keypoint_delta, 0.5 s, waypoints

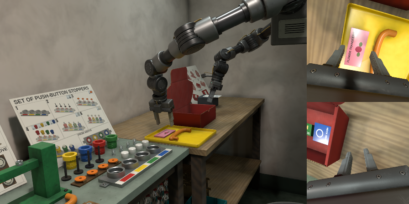R 328 329 1737, -35 93 -9, 1 10 99, 30. L 38 356 1359, 14 96 23, 86 0 -51, 64. Base. Camera 1160, -1 18 98, 100 5 0

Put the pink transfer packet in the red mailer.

R500501500 L496544499501500500501501500
